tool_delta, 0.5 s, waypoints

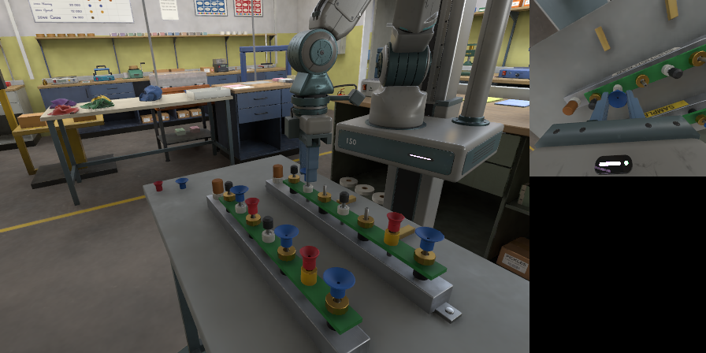R 79 229 547, -1 100 0, 18 0 -98, 31. Base. Camera 326, -1 40 92, 100 4 0

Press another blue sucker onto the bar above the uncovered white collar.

R500500518500500500492 B500500500
